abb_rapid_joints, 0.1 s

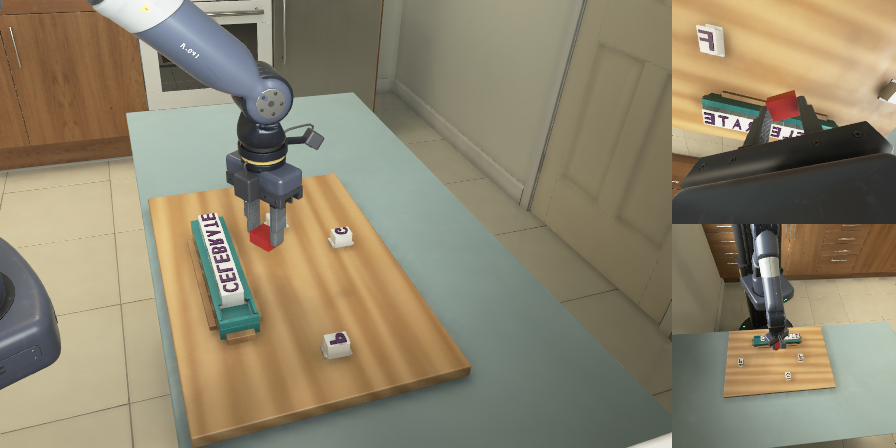R joints 17 38 94 1 47 -26, 472 -125 104, 1 1 -100, 14 -99 -1, 39. Torso joints 515. Base. Camera 25 -729 623, 59 59 -56, 73 -68 5
MoveAbsJ [17.3,37.9,94.3,0.8,47.4,-26.0], vmax, fine, tool0;
g_MoveTo 38.9;
Set_torso [515.2];
Set_base [0.0,0.0,0.0];

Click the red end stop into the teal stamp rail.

MoveAbsJ [22.7,34.7,100.4,0.3,44.8,-55.5], vmax, fine, tool0;
g_MoveTo 29.9;
